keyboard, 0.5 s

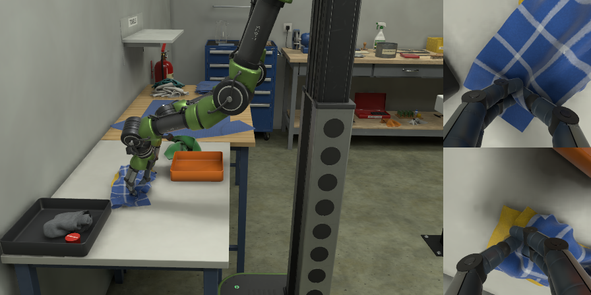R -284 641 1450, -26 97 0, 58 16 -80, 0, tips 0 -3 144, 12 -1 146, -12 5 148. L -290 649 1243, -32 95 1, 65 21 73, 0, tips 0 6 145, 12 -2 146, -12 -7 147. Base. Camera 686, 0 37 93, 100 -1 0

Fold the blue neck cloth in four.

R> d18 f8 L> d2 f1 w6
